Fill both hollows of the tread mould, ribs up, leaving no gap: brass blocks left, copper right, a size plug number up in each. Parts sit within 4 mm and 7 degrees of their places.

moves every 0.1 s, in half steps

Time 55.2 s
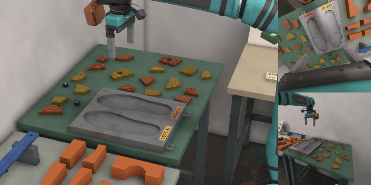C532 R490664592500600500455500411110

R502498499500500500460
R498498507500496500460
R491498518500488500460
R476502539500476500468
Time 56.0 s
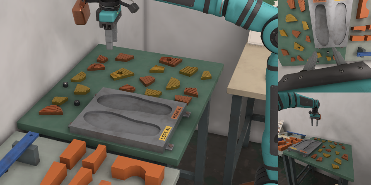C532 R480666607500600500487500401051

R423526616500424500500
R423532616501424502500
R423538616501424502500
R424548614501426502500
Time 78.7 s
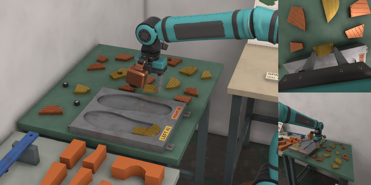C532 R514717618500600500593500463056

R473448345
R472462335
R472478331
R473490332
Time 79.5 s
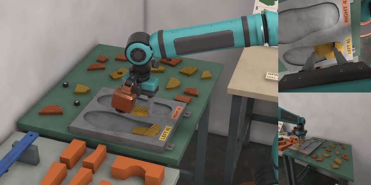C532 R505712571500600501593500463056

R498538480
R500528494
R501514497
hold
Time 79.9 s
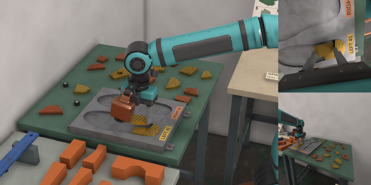C532 R504718568500600500593500463056

hold
R502498499
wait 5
R503496501
R503498503
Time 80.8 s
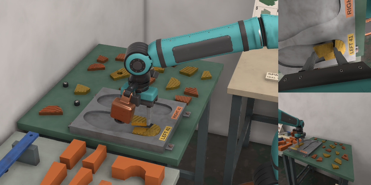C532 R504718568500600500593500463056

hold
hold
R503500501
R502504499
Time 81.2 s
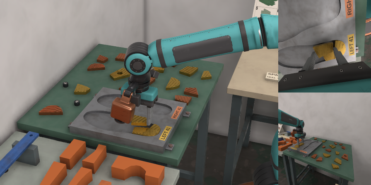C532 R505719568500600500593500463056

R502508499
R502510499
R503508501
R506506500
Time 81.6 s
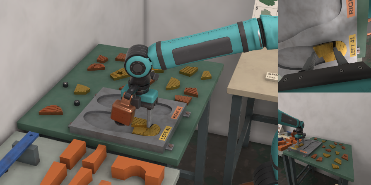C532 R505721568500600500593500463056

R510502499
R512500498
R513498496
R513498496
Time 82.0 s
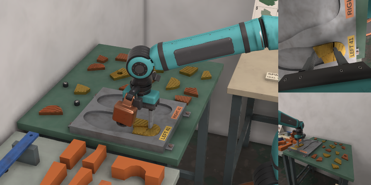C532 R506721568500600500593500463056

hold
R508496500
hold
hold
hold
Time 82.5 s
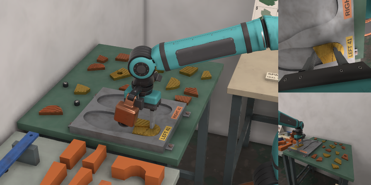C532 R507721568500600500593500463056

R502498499500500500510
R502498499500500500507
hold
hold
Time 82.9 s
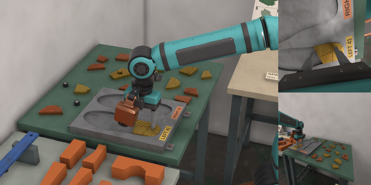C532 R507721568500600500593500463063

hold
R502490499
R501482502
R500474513500496500500
R496472526500492500500
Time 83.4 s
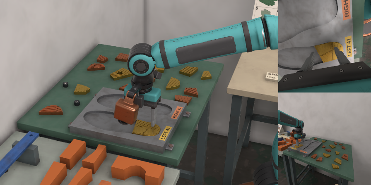C532 R507719569500600500593500464063

R488472556500484500500
R480474584501474502531
R471478616501464502500
R468482638500458500500
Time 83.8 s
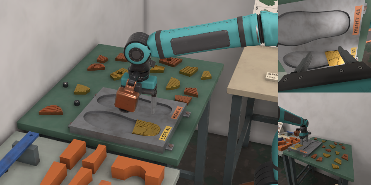C532 R503715582500600500598500478094

R464484654502454499500
R462490661502452499500
R463492662503450501500
R463496662503450501500
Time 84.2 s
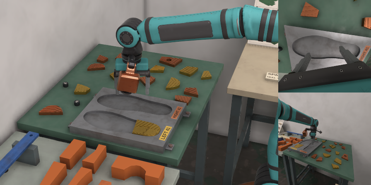C532 R497713608500600499600500506094

R463498662502450499500
R463500662502450499500
R460502661502450499500
R460504661503452501500
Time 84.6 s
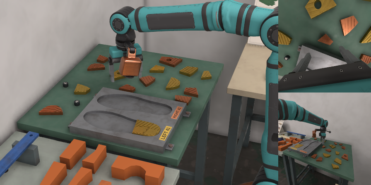C532 R490714634500600499594501533094

R462508661503452501500
R463512658503452501500
R467514644502456499500
R471518622502462499500
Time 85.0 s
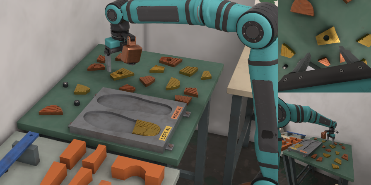C532 R485715657499600499584501555094

R480526584504474499500
R490534547
R497534518503494501500
R499526504
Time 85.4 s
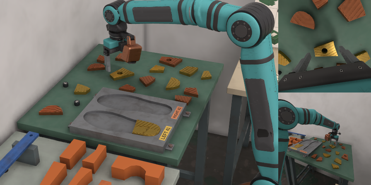C532 R482721668500600500577500564094

hold
hold
hold
R501498497
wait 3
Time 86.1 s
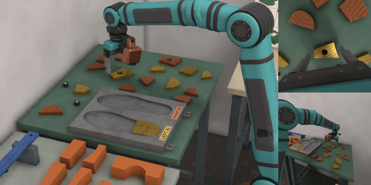C532 R482723668499600500577501564094

hold
R499498498
R499498496
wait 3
R502508499
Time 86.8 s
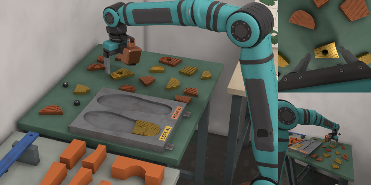C532 R482723668499600500577501564094

R502520499
R501526497
R501524497
hold
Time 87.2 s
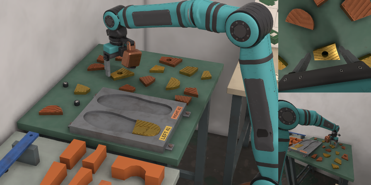C532 R482726668499600500577501564094

R501506497500500500460
R501500497500500500460
R501498497500500500460
R501498497500500500490
R501496497500502500490
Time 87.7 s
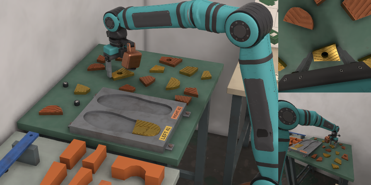C532 R482727667500600500577501564081

R502484493500506500490
R503470482500512500500
R505456461500528500500
R508448437500544500500
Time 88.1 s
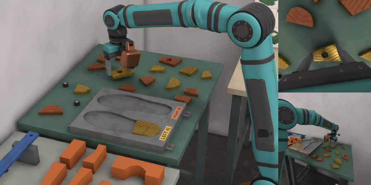C532 R482724664500600500583500556081

R512448410500564500500
R512450391500580500500
R515458380500590500500
R516466376500592500500
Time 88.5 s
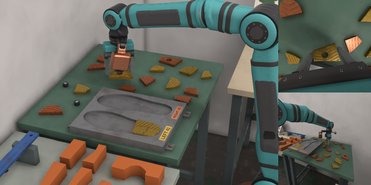C532 R484717647500600501599500515081

R515472374498594501500
R517476373498594501500
R515478374498594501500
R517480373498594501500
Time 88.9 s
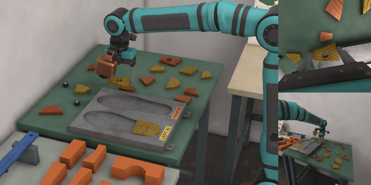C532 R486713627500600501593500462081

R515482372498596501500
R516484371498596501500
R516488371498596501500
R516490371498594501500
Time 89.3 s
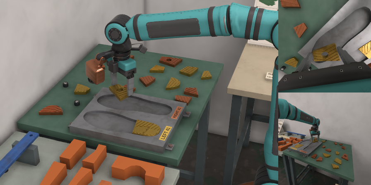C532 R489712606500600500559500420081

R517492373498596501500
R515492374498596501500
R515494374500596500500
R515498374500594500500
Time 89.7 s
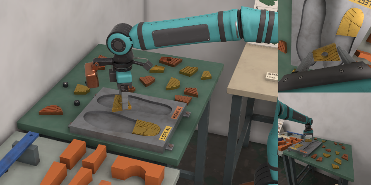C532 R491711585500600500509500400081

R515504386500584500500
R514508403498572501500
R511518434498548501500
R505528463498528501500
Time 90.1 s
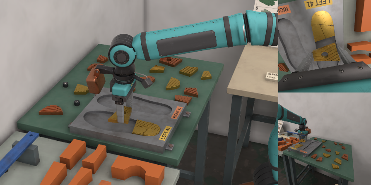C532 R493713571500600500473500404081

R503528484
R503524495
R502510499501502502500
R502502499
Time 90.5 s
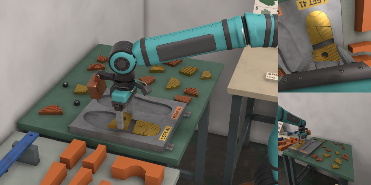C532 R493718569500600500468500405081

hold
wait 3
R503496501
R503496503
hold
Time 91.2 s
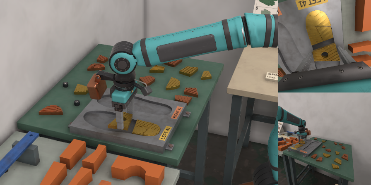C532 R493718569500600500467500405081

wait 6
R504496501
R504500501
R504504501
R504506499
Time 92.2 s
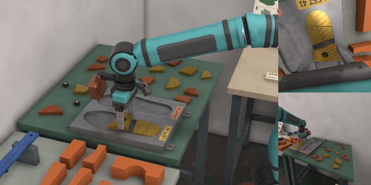C532 R493719570500600500467500405081

R502508499
R504508499
R506506498
R510502497
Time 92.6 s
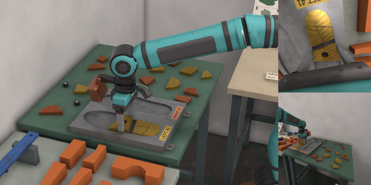C532 R493721569500600500467500405081

R511500496
R511500496
R511500496
R511500496
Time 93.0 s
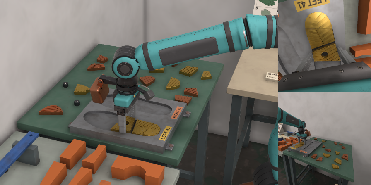C532 R495722569500600500467500405081

R513500496
hold
hold
hold
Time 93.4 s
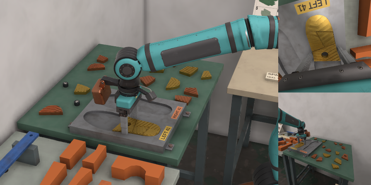C532 R496723568500600500467500405081

hold
R503498501500500500510
R503498501500500500507
hold
R502498499
R502494499
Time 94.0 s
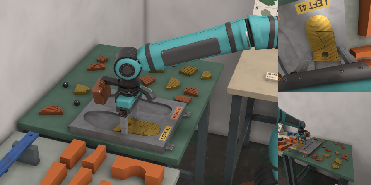C532 R496723568500600500467500405088

R502486499
R506478505500502500500
R511474515500508500500
R523474535500518500500
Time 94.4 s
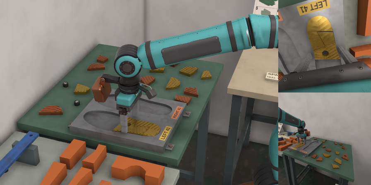C532 R497720569500600500466500406088

R535474558500530500500
R550476585500542500472
R561478609500554500500
R570482625500562500500
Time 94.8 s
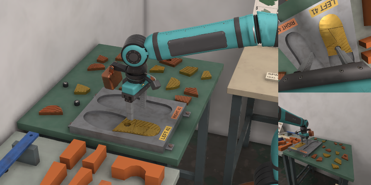C532 R503716581500600500447500415063

R575486634500568500500
R578488635502568499500
R578490635502568499500
R578494635502568499500
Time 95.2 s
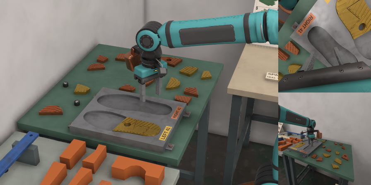C532 R515714603499600499419499441060

R578496635502570499500
R578496635502570499500
R578496635501568497500
R576498638501568497500
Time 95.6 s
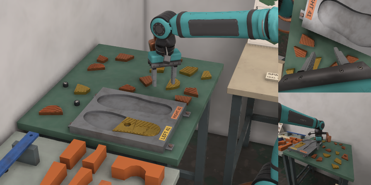C532 R528714625499600499403499477060

R576500638503568497500
R578502637503568497500
R578504635504568499500
R578506635502568499500
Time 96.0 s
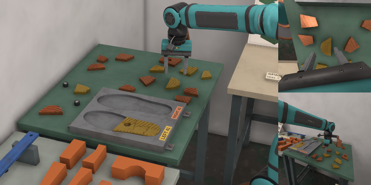C532 R540714647499600499401499515060

R576508636502570499500
R571510629501566497500
R565512614501558497500
R550520585501544497500
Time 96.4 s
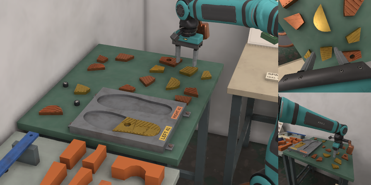C532 R550716666499600499412499547060

R534530554501526497500
R517534526502514499500
R507530510
R503518501502502499500
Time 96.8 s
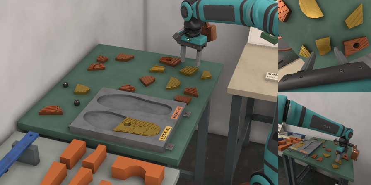C532 R555721675499600499420500561060

hold
R499502498
hold
hold
hold
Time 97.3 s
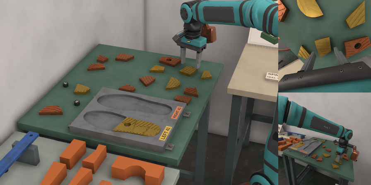C532 R555723675500600500420500561060

R501498497
R501498496
hold
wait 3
R499510498
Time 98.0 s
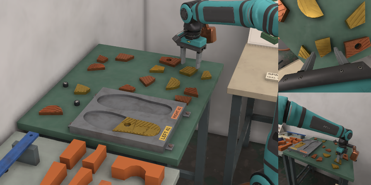C532 R555723675500600500420500561060

R499520498
R501526497
R501522497
hold
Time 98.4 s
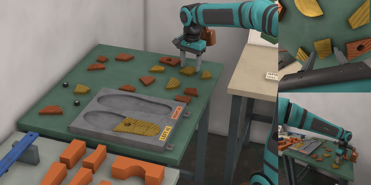C532 R555726675500600500420500561060

R501506497500500500460
R501500497500500500460
R501498497500500500460
R501498497500500500490
R499496496500500500490
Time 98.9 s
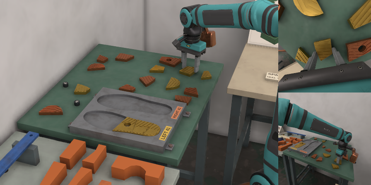C532 R555727675500600500420500561048

R495484491500498500490
R488470483500492500500
R474456464500482500500
R457452442500470500500
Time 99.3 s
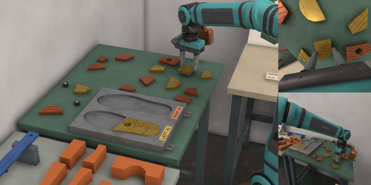C532 R553724672500600500417500556048

R438450415500458500500
R422452397501450502500
R412458385501444502500
R408466380501440502500
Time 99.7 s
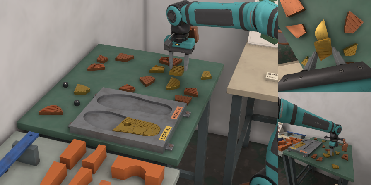C532 R542717658500600500406500535048

R408472378499438503500
R407476376498438501500
R407478376498438501500
R405480377498438501500
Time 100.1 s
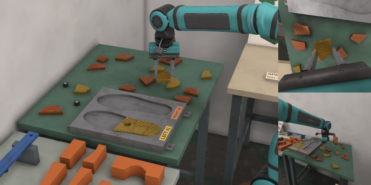C532 R525713636501600501400501496048

R405482377499438503500
R405486377499438503500
R407488376498440501500
R407490376498440501500
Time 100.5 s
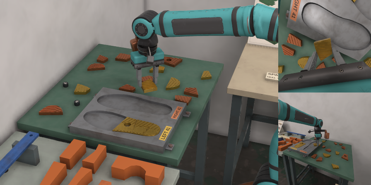C532 R509712616500600501408501462048

R407492376498438501500
R405494377498438501500
R405496377498438501500
R408498380498440501500
